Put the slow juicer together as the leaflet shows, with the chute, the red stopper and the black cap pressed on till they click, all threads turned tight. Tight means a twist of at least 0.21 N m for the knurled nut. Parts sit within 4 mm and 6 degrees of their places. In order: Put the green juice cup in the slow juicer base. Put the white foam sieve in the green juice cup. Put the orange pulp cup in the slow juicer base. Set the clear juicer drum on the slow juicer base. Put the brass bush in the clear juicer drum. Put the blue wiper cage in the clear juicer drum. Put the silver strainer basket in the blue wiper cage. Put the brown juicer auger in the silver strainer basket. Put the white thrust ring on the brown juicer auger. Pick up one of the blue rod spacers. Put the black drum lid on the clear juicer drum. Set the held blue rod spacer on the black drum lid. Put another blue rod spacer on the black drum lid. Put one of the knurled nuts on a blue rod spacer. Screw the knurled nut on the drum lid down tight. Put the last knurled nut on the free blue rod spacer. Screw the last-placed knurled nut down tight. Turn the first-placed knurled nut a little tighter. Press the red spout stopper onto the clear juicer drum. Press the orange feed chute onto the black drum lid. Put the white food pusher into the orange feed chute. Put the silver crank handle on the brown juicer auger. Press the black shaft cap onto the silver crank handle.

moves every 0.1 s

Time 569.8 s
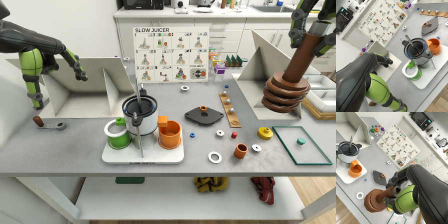C541 R557522318494600501465497594018t516528624i524560625m506562625r490543556l478542551e619528277 L445548324499600499466499406096t515510624i524396625m506396625r490460566l478461559e379543275 E500541

hold
hold
hold
R486499505500501500500 L495500498500504500500
R471499512500502500500 L488501497500509500500
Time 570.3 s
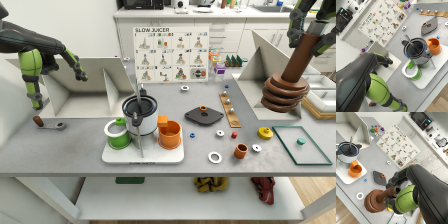C541 R554522319494600501465497594018t516528624i524560625m506562625r490543556l478542551e617527278 L444549324499600499464499407096t515510624i524396625m506396625r490460566l478461559e379543274 E500541

R458500518500502500500 L482502497500513500500
R452500520500503499500 L478502497500515500500
R449500521500504499500 L478503497500516500500
R449500521501503500500 L479502496500516499500
R451500521501503500500e461485520 L479502495500516500500
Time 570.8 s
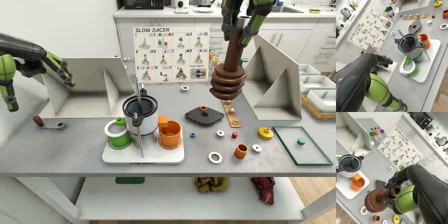C541 R529523330495600501470498595018t516528624i524560625m506562625r490543556l478542551e600520292 L434550323499600499440499420096t515510624i524396625m506396625r490460566l478461559e374548265 E500541

R452500521500503500500e459486518 L479502496500516500500
R451500521501504501500e457488516 L481502496500516500500
R451501521501504501500e455490514 L482502496500515500500
R451500521501503500500 L486501497500512500500
R452499521501503500500 L491500498501508500500
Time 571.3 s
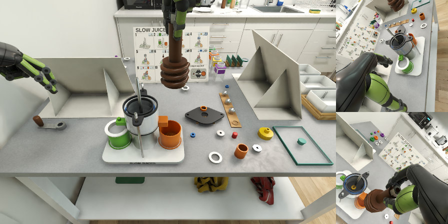C541 R502524342496600501476498597018t516528624i524560625m506562625r490543556l478542551e575513300 L423552321500600499420499440096t515510624i524396625m506396625r490460566l478461559e372550260 E500541

R453500521501503500500 L496499498501504501500
R456500520501503500500
R465499516501503501500
R475499511501502501500
R488498505
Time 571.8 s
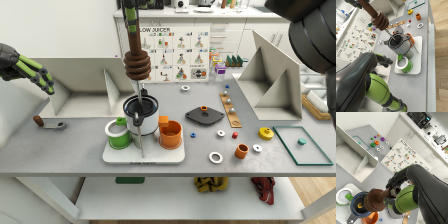C541 R481525352496600502481498598018t516528624i524560625m506562625r490543556l478542551e551511301 L422552321499600500418499443096t515510624i524396625m506396625r490460566l478461559e373550260 E500541

hold
Rt501528490i497487496
L501499499
hold
hold
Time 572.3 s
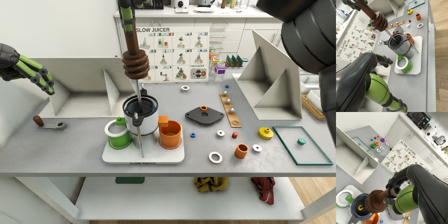C541 R479525353496600502481497598018t515528624i524560626m506562625r490543556l478542551e550511301 L422552321499600500418499443096t515510624i524396625m506396625r490460566l478461559e372550260 E500541

hold
R502498499
hold
hold
R502499499
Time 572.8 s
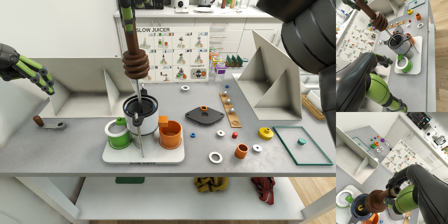C541 R480525353496600502481497598018t515528624i524560626m506562625r490543556l478542551e550511301 L422552321499600500418499443096t515510624i524396625m506396625r490460566l478461559e373550260 E500541

hold
R502500498500500501500
R502502498500499503500
R502502498501499503500
hold
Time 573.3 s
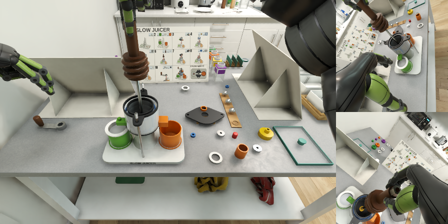C541 R480526353493600503481496598018t515528624i524560626m506562625r490543556l478542551e553513302 L422552321499600500418499443096t515510624i524396625m506396625r490460566l478461559e373550260 E500541

hold
R501498498
hold
hold
R502498498500499501500
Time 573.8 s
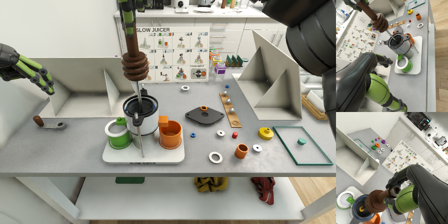C541 R480526353493600503481496598018t515528624i524560626m506562625r490543556l478542551e553513302 L422552321499600500418499443096t515510624i524396625m506396625r490460566l478461559e373550260 E500541

hold
R501498498
hold
hold
hold
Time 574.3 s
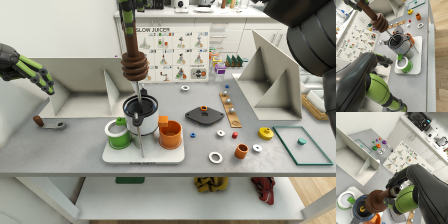C541 R480526352492600503480496598018t515528624i524560626m506562625r490543556l478542551e553513302 L422552321499600500418499443096t515510624i524396625m506396625r490460566l478461559e373550260 E500541

R502501499
R502504499e501500501
R502505499e502500501
R501504498e501501501
R501503498
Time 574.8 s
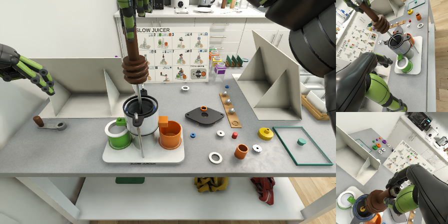C541 R480529352492600503480496598018t515528624i524560626m506562625r490543556l478542551e555514303 L422552321499600500418499443096t515510624i524396625m506396625r490460566l478461559e372550259 E500541

hold
hold
hold
hold
R502498499
hold
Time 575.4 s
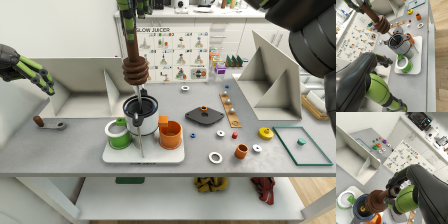C541 R480529352492600503480496598018t515528624i524560626m506562625r490543556l478542551e555514303 L422552321499600500418499443096t515510624i524396625m506396625r490460566l478461559e372550260 E500541

hold
hold
R502510498499499500500
R501523498
R501529499
R501528499t502528489i497486494m500487494
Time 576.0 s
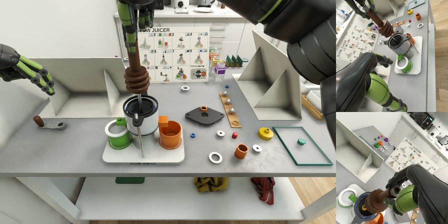C541 R480537352492600502479497598018t515528624i524560626m506562625r490543556l478542551e557518306 L422552321499600500418499443096t515510624i524396625m506396625r490460566l478461559e372550260 E500541

R502527499
R502527498e507513505
R501528498e507512504
R501528499
R501528499
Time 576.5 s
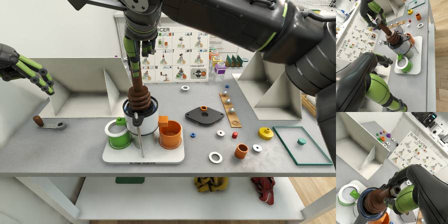C541 R480553352492600502479497598018t515528624i524560625m506562625r490543556l478542551e562526309 L422552321499600500418499443096t515510624i524396625m506396625r490460566l478461559e372550260 E500541

R501528499
R501526499
R502523499
R502516498
R501509498
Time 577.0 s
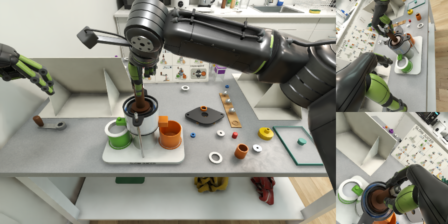C541 R480567352492600502479497598018t515528624i524560625m506562625r490543556l478542551e564533311 L422552321499600500418499443096t515510624i524396625m506396625r490460566l478461559e372550260 E500541

R501503499
hold
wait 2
Rt501514496i498493497m500493497
Rt499500500i500499500m500499500
Rt500498500i500502500m500502500
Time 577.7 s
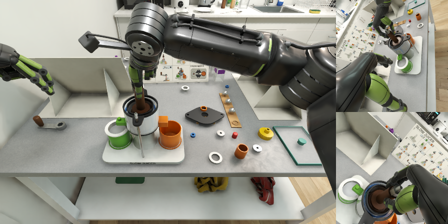C541 R480568352492600502479497598020t515527624i524561626m506563626r490543556l478542551e564534311 L422552321499600500418499443096t515510624i524396625m506396625r490460566l478461559e372550260 E500541

Rt500496500i500504500m500504500
R501499498t500491500i500512500m500510500r500499502l500499501
Rt500488499i500517499m500514499r500496504l501497503
Rt500493500i500512500m500509500r500499505l501498505
Rt500498500i499504500r500499503l500499503
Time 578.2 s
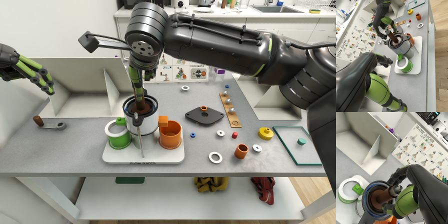C541 R480568352492600502479497598047t515515624i524578625m506577625r490541560l479539555e564534311 L422552321499600500418499443096t515510624i524396625m506396625r490460566l478461559e372550260 E500541

Rr500501504l500500502
Ri500499500l500500502
R501491499r500501503
R502477499r500500502l500500502e497486496
R504463498
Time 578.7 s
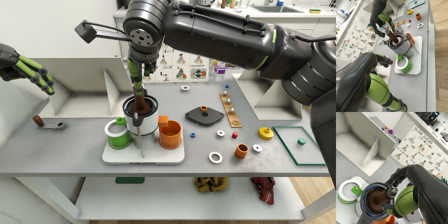C541 R480562352492600502479497598045t515516624i524577625m506577625r490541564l478539558e563531310 L422552321499600500418499443096t515510624i524396625m506396625r490460566l478461559e372550260 E500541

R508453497500499500500r500499501l501500502
R520456494500497500500r500499501
R537470489499495499500
R550485486499493499500r500499501e544499491
R554494485499492499500r500500501e550505489
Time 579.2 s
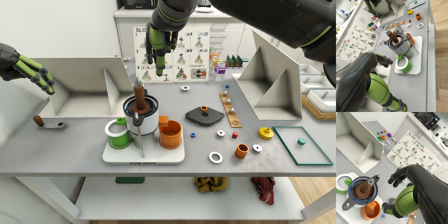C541 R497546348493600500471498596045t515516624i524577625m506577625r490540566l479539559e575524306 L422552321499600500418499443096t515510624i524396625m506396625r490460566l478461559e373550260 E500541

R554498485499492499500e549509487
R553500485499492499500e547512484
R553500485499492499500
R553499484499493499500
R553501484499493499500
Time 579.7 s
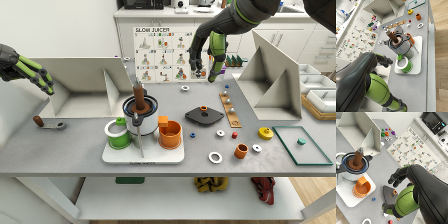C541 R525546340495600499457499591045t515516624i524577625m506577625r490540566l479539559e601531297 L422552321499600500418499443096t515510624i524396625m506396625r490460566l478461559e372550260 E500541

R553506485499492499500
R546518488499493499500
R534534491499495499500e530522474
R520546494
R509551497
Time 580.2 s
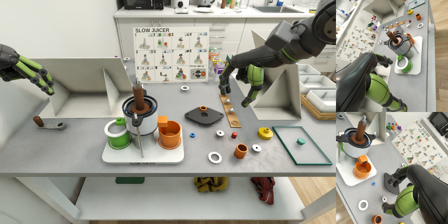C541 R543563335496600497449501586045t515516624i524577625m506577625r490540566l479539559e619543283 L422552321499600500418499443096t515510624i524396625m506396625r490460566l478461559e372550260 E500541

R502553498
R500554499
R500554499
R501553498
R501552498e503517493
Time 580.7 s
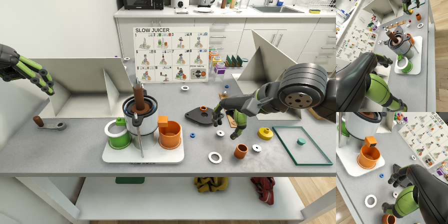C541 R544590335496600497449501586045t515516624i524577625m506577625r490540566l479539559e623556278 L422552321499600500418499443096t515510624i524396625m506396625r490460566l478461559e372550260 E500541

R500552499e503516494
R500545499
R501535499
R501521499
R500509499
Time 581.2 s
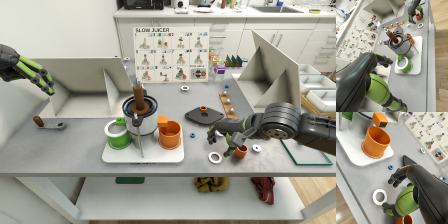C541 R544612334496600497449501586045t515516624i524577625m506577625r490540566l479539559e624563276 L422552321499600500418499443096t515510624i524396625m506396625r490460566l478461559e372550260 E500541

hold
hold
hold
R501499499500499500500
R501500499t500494500i500506500m500506500
R501509499t500493500i500507500m500507500
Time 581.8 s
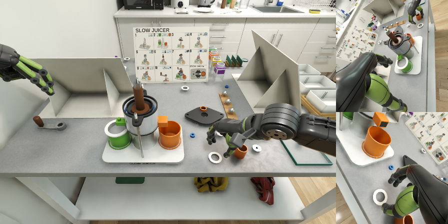C541 R544613335496600497448501586051t515514624i524580625m506580625r490540566l479539559e624564276 L422552321499600500418499443096t515510624i524396625m506396625r490460566l478461559e372550260 E500541

R500519499m500506500
R499522500
R500521499
R500518499
R500515499
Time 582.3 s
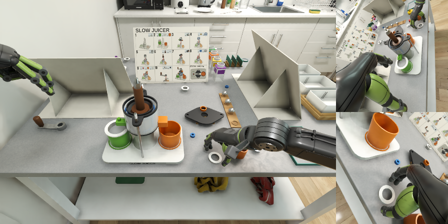C541 R543624334496600496448501586059t514510624i524584625m506584625r490540566l479539559e623568276 L422552321499600500418499443096t515510624i524396625m506396625r490460566l478461559e372550260 E500541

R500509499
R501503499
hold
Rm500501500
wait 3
Rm500501501
hold
R500501499
hold
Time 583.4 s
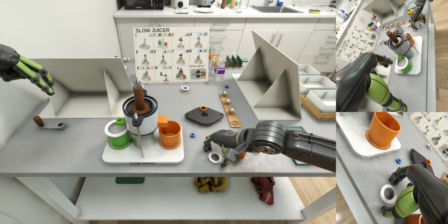C541 R543626335496600497448500586059t515509624i524584625m506584625r490540566l479539559e623569276 L422552321499600500418499443096t515510624i524396625m506396625r490460566l478461559e372550260 E500541

Rt500506500i500495500m500496500
Rm500495500
Ri500495500
R501501498t500504500i500495500m500495500
Rt500504500i500495500m500495500
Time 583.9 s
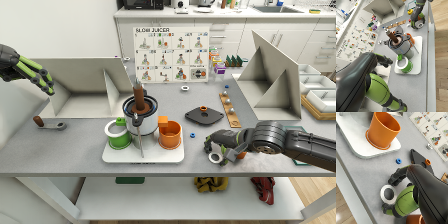C541 R543626335496600497448500586047t515516624i524577625m506580625r490540566l479539559e623569276 L422552321499600500418499443096t515510624i524396625m506396625r490460566l478461559e372550260 E500541

Rt500504500i500495500m500495500
Rt500504500i500495500m500495500
Rt500504500i500495500m500495500
Rt500499500i499500500m500495500
Rm500495500
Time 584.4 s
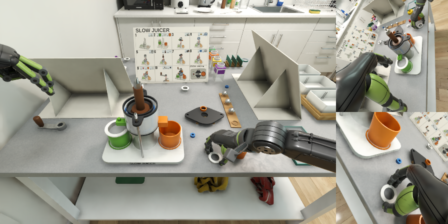C541 R543626335496600497448500586041t514518624i524573626m507575625r490540566l479539559e623569276 L422552321499600500418499443096t515510624i524396625m506396625r490460566l478461559e372550260 E500541

hold
Rm500495500
hold
Rt501502500i501499500m499500500
Rt501507499i500497499m500499499r500500498l500500499
Rt501509499i500496499m500498499r500500497l500500497
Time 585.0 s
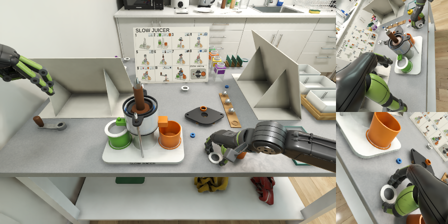C541 R543626335496600497448501586039t515518624i524573625m506573625r490540565l479539559e623569276 L422552321499600500418499443096t515510624i524396625m506396625r490460566l478461559e372550260 E500541

Rt500508499
Rm500496500r500500497l501500497
Rt500506499i500496500r500500497
Rm500497500r500500497l500501498
Rr500500497l500500498
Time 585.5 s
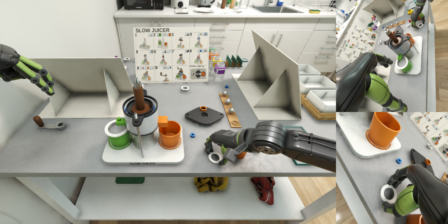C541 R543626335496600497448501586039t515519624i524572626m507573625r490540561l479540555e623569276 L422552321499600500418499443096t515510624i524396625m506396625r490460566l478461559e372550260 E500541

R501498499
R501486499r500501498l500501498
R501470499
R500455499e501481503
R500448499m500496499r499501499e502478503
